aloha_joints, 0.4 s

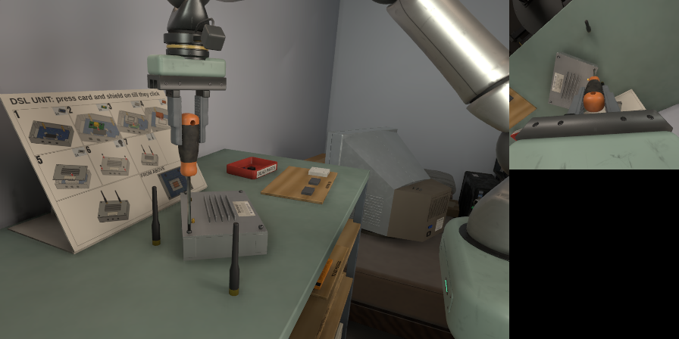R joints 19 42 66 87 -39 76 -103, 549 202 218, 0 0 -100, 46 89 0, 31. Torso joints 477. Base. Camera 228 651 322, 39 -88 -28, -91 -42 4
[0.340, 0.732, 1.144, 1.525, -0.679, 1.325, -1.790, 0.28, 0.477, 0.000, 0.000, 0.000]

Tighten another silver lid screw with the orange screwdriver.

[0.253, 0.636, 0.955, 1.529, -0.534, 1.258, -0.994, 0.20, 0.475, 0.000, 0.000, 0.000]
